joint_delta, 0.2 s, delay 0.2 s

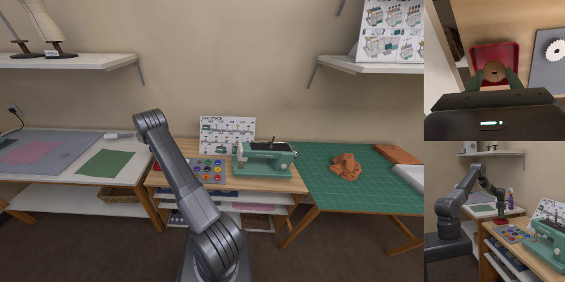R joints -42 68 50 0 61 42, 603 405 67, 0 0 -100, 1 -100 0, 53. Torso joints 482. Base. Camera -82 8 776, 79 5 -62, 7 -100 0

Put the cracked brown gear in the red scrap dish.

R501521514500464499495 B500500500
